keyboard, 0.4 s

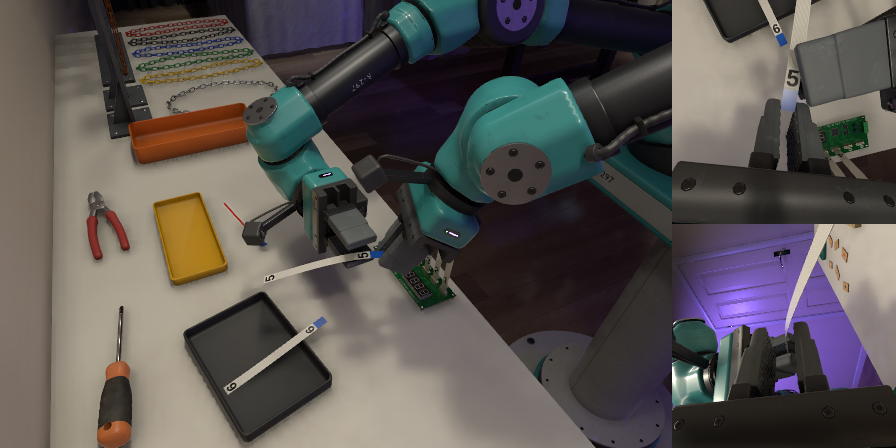R 30 377 391, 45 -1 -89, -1 100 -1, 20. L 75 380 379, -47 88 -3, -5 1 100, 11. Camera 517, 1 66 75, 100 -1 0

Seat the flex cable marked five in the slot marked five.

R> s7 L> x1
